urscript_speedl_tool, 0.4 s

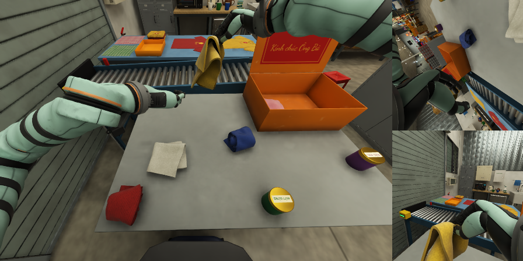R 52 122 424, -73 67 13, -5 -24 97, 0, tips 7 34 103, 18 42 105, 1 48 107. L -81 228 325, -8 38 92, -99 -16 -2, 29, tips 12 -18 104, 17 -60 105, 4 -60 105. Base. Head 0 36. Camera 473, 0 77 64, 100 0 0

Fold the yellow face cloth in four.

speedl(in_tool([0.000, 0.000, 0.000, 0.00, 0.00, 0.00]), a=5) # right
rq_move(254) # right
set_thumb([0.000, 0.000, 0.000]) # right
set_index([0.000, 0.000, 0.000]) # right
set_middle([0.000, 0.000, 0.000]) # right
speedl(in_tool([-0.001, -0.007, 0.003, 0.00, -0.04, 0.05]), a=5) # left
rq_move(162) # left
set_thumb([0.000, 0.000, 0.000]) # left
set_index([0.000, 0.000, 0.000]) # left
set_middle([0.000, 0.000, 0.000]) # left
set_base([0.000, 0.000, 0.000])
set_head([0.00, 0.00])
